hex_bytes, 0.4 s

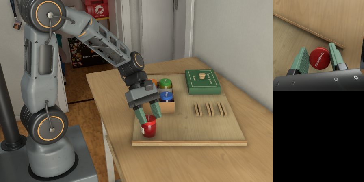R 22 530 829, 31 81 -50, -85 0 -53, 47. Camera 613, -2 46 89, 100 4 0

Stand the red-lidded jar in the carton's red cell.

8677F17508008008009AD
